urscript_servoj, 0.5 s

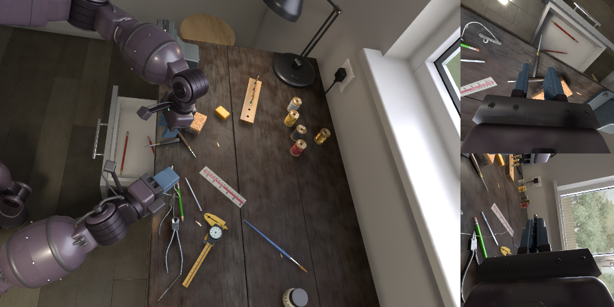R joints 58 5 -19 80 -112 28 -138, 770 131 905, 54 84 0, 0 0 100, 5. L joints 71 57 -40 80 81 -99 66, 721 300 846, -19 -13 -97, -55 84 -1, 28. Torso joints 144. Camera 797 -232 1639, 11 54 -83, 95 18 25
servoj([1.0188, 0.0902, -0.3401, 1.3887, -1.9605, 0.4839, -2.4034]) # right
rq_move(242) # right
servoj([1.2343, 0.9925, -0.6992, 1.3949, 1.4160, -1.7238, 1.1466]) # left
rq_move(179) # left
set_torso([0.144])

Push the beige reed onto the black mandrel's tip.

rq_move(243) # right
servoj([1.2229, 0.9803, -0.7062, 1.3752, 1.4026, -1.7044, 1.1340]) # left
